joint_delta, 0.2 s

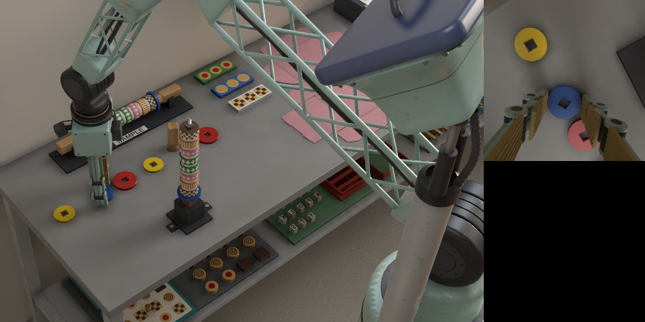R joints -17 54 98 0 28 -35, 810 234 28, 0 0 -100, 79 -61 0, 55. Torso joints 151. Base. Camera -367 886 1463, 51 -48 -71, -65 -76 4

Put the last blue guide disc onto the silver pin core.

R500484503500512500494 B500500500
